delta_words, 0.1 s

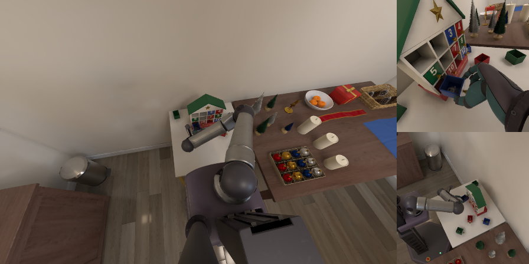R -2 843 497, -23 70 67, 95 1 31, 29, tips 16 15 124, 16 75 125, 6 45 63, -10 43 56, -22 41 51. Base. Camera 935, 0 87 50, 100 0 0

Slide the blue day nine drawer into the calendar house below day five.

R right 1 down 2 away 9 tipaway 0 close 15t501519497i502482496m500500500r500499500l500500501 B500500500
